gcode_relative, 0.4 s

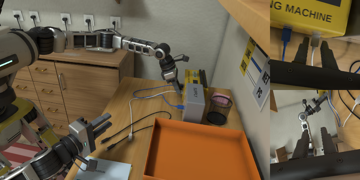R 430 72 129, 29 96 1, 0 1 -100, 26. L 586 477 53, 47 6 -88, 18 -98 3, 26. Base. Camera 695 -318 552, -33 77 -55, 92 40 1

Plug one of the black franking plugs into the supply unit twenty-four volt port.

T2 G91 G1 X-23.7 Y-3.1 Z36.6
M100 (base) -0.3 -0.1 0.0
